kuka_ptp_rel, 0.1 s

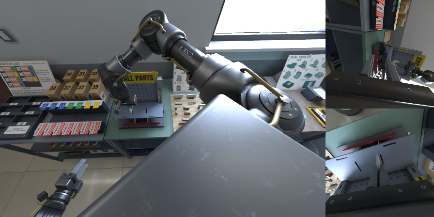R joints 95 13 -121 96 -66 -7 34, 541 -160 217, 15 -13 -98, 67 75 0, 3. L joints -8 47 -31 122 -11 -19 118, 423 189 187, 67 -61 -42, 22 -37 90, 30. Torso joints 932. Base. Head -41 56. Camera 105 -46 796, 42 -37 -83, -65 -76 0

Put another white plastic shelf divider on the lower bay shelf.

R: PTP_REL {A1 -0.18, A2 -0.19, A3 -0.05, A4 -0.36, A5 0.08, A6 0.09, A7 -0.42}
R: GRIP(0.0)
L: PTP_REL {A1 -0.06, A2 0.04, A3 0.02, A4 0.02, A5 0.04, A6 0.05, A7 -0.01}
